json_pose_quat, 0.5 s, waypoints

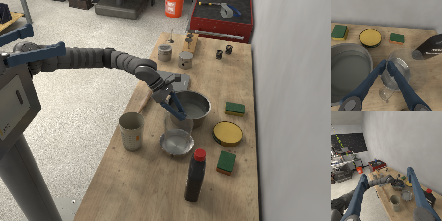R 348 -56 1504, 49 87 -7, 87 -49 2, 124. L 691 239 1041, 67 -16 -72, -21 -98 2, 2. Camera 736 -598 1845, -10 73 -68, 98 18 5
{"right": {"position": [0.348, -0.056, 1.504], "rotation": [0.339, -0.627, -0.376, -0.592], "gripper": 0.124}, "left": {"position": [0.691, 0.239, 1.041], "rotation": [0.048, 0.923, -0.092, 0.369], "gripper": 0.002}}

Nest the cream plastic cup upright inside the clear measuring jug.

{"left": {"position": [0.689, 0.239, 1.054], "rotation": [0.049, 0.925, -0.092, 0.366], "gripper": 0.026}}
